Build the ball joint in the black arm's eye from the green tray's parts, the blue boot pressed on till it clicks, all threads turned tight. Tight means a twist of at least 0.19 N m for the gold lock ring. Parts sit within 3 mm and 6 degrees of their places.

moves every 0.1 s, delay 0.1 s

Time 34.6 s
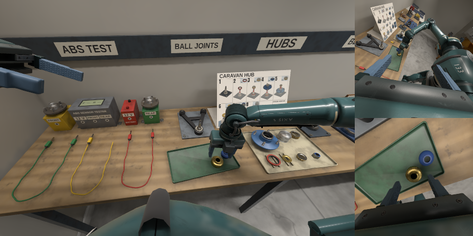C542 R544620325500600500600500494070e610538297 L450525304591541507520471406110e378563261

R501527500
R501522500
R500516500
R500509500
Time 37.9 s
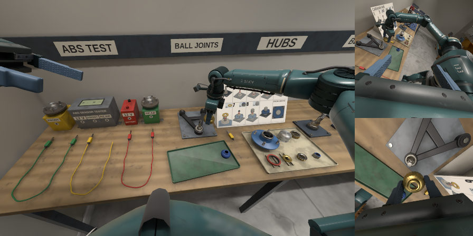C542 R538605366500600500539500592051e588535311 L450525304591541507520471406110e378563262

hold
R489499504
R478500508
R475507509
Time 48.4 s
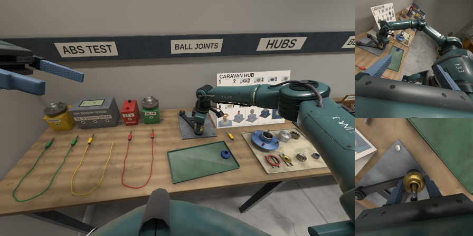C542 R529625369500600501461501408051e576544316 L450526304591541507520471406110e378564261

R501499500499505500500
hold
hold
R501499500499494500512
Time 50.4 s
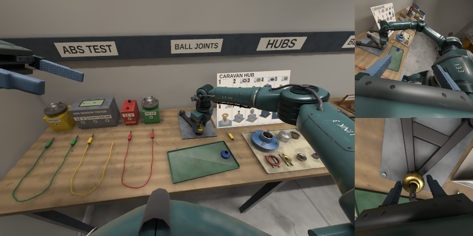C542 R529624370500600500572500570063e577547315 L450526304591541507520471406110e378564261

R499500500501442500500
R499500500501442501500
R500500500500442501500
R501500500500441500500
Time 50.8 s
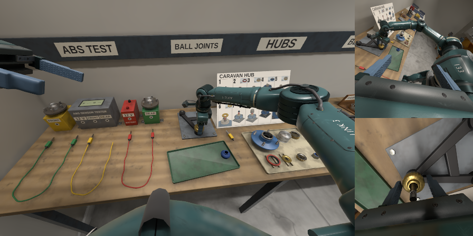C542 R529624370500600500496500600063e577547315 L450526304591541507520471406110e378564261

R500500500500441500500
R500500500500442500500
R500500500501442500500
R500500500501442501500
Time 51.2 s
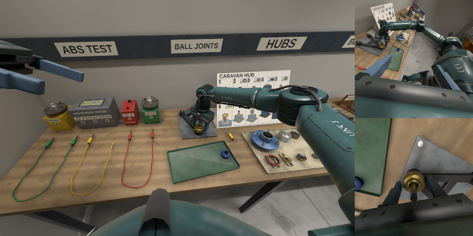C542 R529624370500600500423500564063e577548315 L450526304591541507520471406110e378564261

R500500500500442501500
R501500500500442500500e500498500
R500500500501444500500
R499500500500456500500
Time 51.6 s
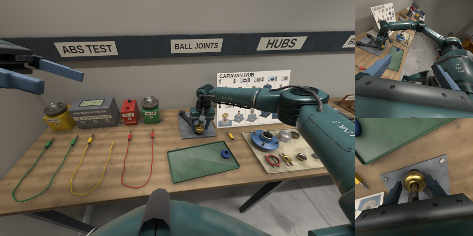C542 R529624370500600500401500486063e577548315 L450525304591541507520471406110e378563261

R500500500500473500482
R500501500500492500500
R500500500500509500500
R501500501500531500500
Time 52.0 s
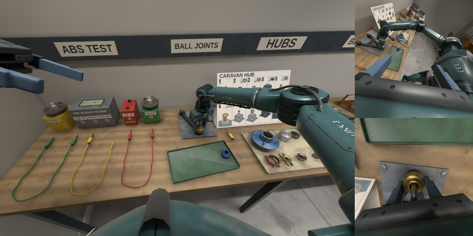C542 R529624369500600500410500457051e577548315 L450525304591541507520471406110e378563262

R501500501500549500500
R501500501500557499492
R501500501499559499500
R501500501499559499500
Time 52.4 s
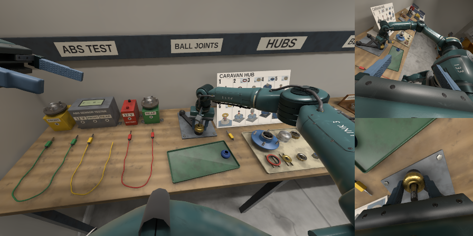C542 R529624369500600500403500523051e577548315 L450525304591541507520471406110e378563262

R501500501500559499500e498495501
R501500501500559499500
R501500501499559499500
R501500501499559499500
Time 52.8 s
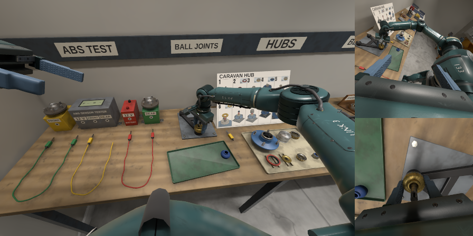C542 R529625370499600500452499588051e577547315 L450526304591541507520471406110e378564261

R501500501499559499500
R501500501499559499500
R501500501498559499500
R501500500498559499500
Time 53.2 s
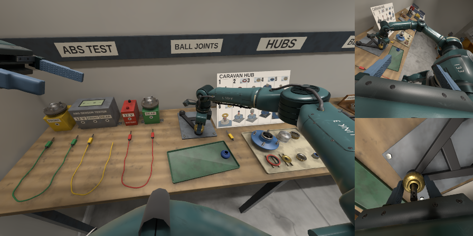C542 R529625370500600501533499595051e577547315 L450526304591541507520471406110e378564261

R501500500498559500500
R501500500498559500500
R501500500498559500500e497496501
R501500500499559501500
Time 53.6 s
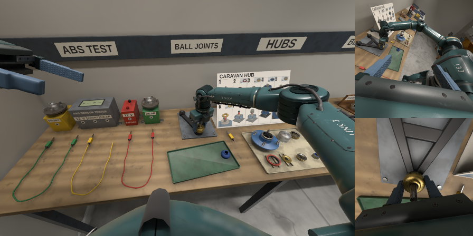C542 R529625370501600501592499539051e577547315 L450526304591541507520471406110e378564261

R501500501499559501500
R501500500499559501500
R501499500499559500500
R501499500500559500500
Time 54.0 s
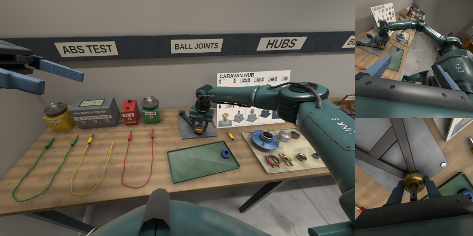C542 R529625369501600500591500458051e576545316 L450526304591541507520471406110e378564261

R501499500500559500500
R501499500500559500500
R501499500500559500500
R501499500499558500500e498494501
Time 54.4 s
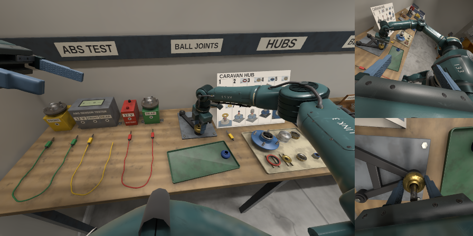C542 R529625369500600500529500404051e576545316 L450526304591541507520471406110e378563261

R501499500499556500500
R501499500499543500500
R501499500499528500500
R501499500499514500500
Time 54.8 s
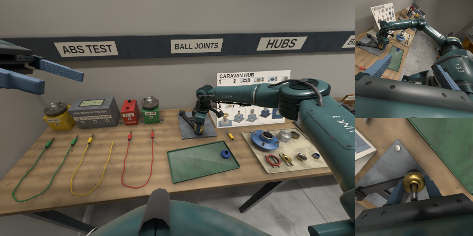C542 R529625370500600501461501408051e576543316 L450526304591541507520471406110e378563261

hold
hold
R501500500499494500512
R501500500499486500500
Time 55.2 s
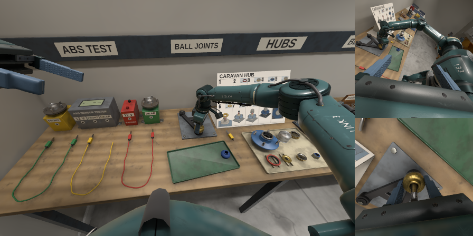C542 R529625370500600501454501411051e576543316 L450526304591541507520471406110e378563261

R500500500499468500500
R500500500500452500500
R500500500500444500500
R500500499500442500500
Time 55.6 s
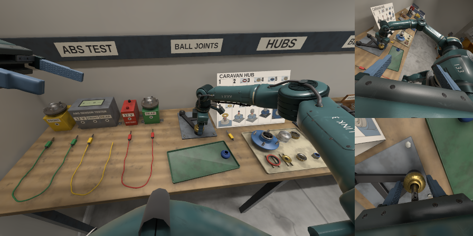C542 R529625370500600500504500400063e576544316 L450526304591541507520471406110e378563261

R499500500500441501500
R500500500501441501500
R500500500501442501500
R500500500500442500500
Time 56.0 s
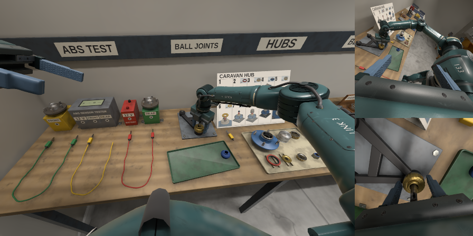C542 R529625370500600500577500436063e576545316 L450526304591541507520471406110e378563261

R500500500500442500500
R500500500501442500500
R500500500501442501500
R500500500500442501500e500499500
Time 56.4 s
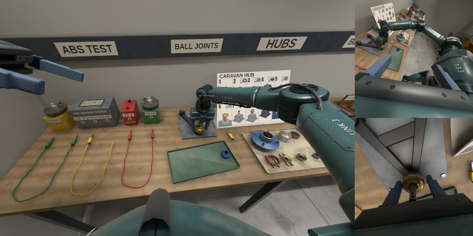C542 R529625370500600500599500514063e577546315 L450526304591541507520471406110e378563261

R500500500500442500500
R499500500501442500500
R499500500501441501500
R500500500500442501500
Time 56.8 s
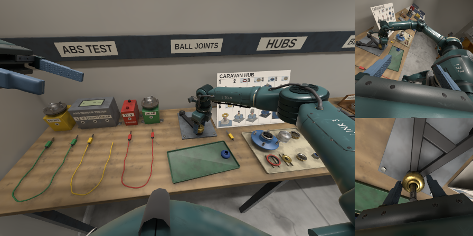C542 R529625369500600500556500583063e577546315 L450526304591541507520471406110e378563261

R501500500500442500500
R500500500500442500500
R500500500500442500500
R500500500500442500500
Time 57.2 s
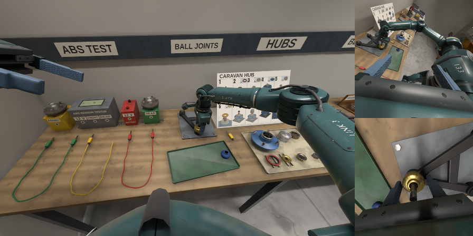C542 R529625370500600500476500597063e577547315 L450526304591541507520471406110e378563261

R500500500501441501500
R500500500501442501500e500498501
R500500500500442500500
R500500501500442500500
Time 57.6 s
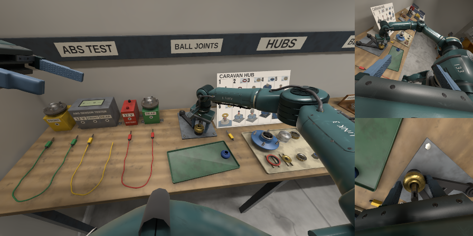C542 R529625370500600500412500547063e577548315 L450526304591541507520471406110e378564261

R500500500500442500500
R500500500500444500500
R500500500500456500500
R500501500500473501482
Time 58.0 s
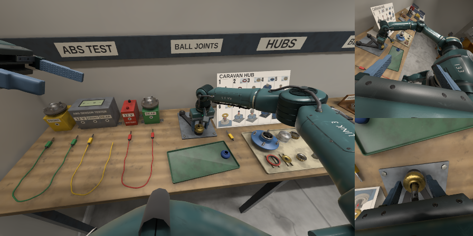C542 R529625370500600500405500469063e577548315 L450526304591541507520471406110e378564261

R500500500500492501500
R500500500500509500500
R500500500500531499500
R501500501500549499500
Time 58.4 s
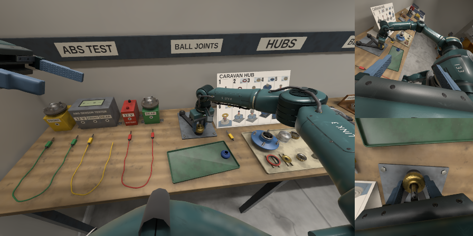C542 R529625369500600499406499465052e577548315 L450526304591541507520471406110e378564261

R501500501500557499500
R501500501500558499500e499496501
R501500501500558499490
R501500501500559499500
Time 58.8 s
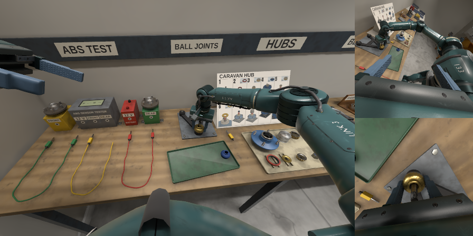C542 R529625370499600500410499544051e577548315 L450526304591541507520471406110e378563261

R501500501499559498500
R501500501499558499500
R501500501499558499500
R501500501498559499500
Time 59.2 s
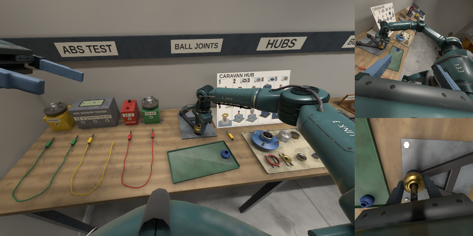C542 R529625370499600501472499596051e577547315 L450526304591541507520471406110e378563261

R501499501498559499500
R501499501498559499500
R501499500499558500500e499497501
R501499500499558500500
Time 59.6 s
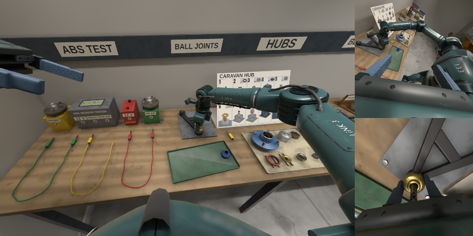C542 R529625370500600501553499585051e577547315 L450526304591541507520471406110e378563261

R501499500499559500500
R501499501499559500500
R501499501499559500500
R501499500499558500500e498496501
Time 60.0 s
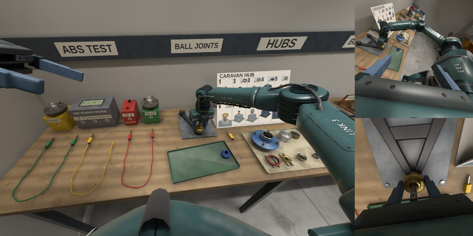C542 R529625369501600500598499518051e577546315 L450526304591541507520471406110e378563261

R501499500499558500500
R501499500500558500500
R501499500500559500500
R501499500500557500500
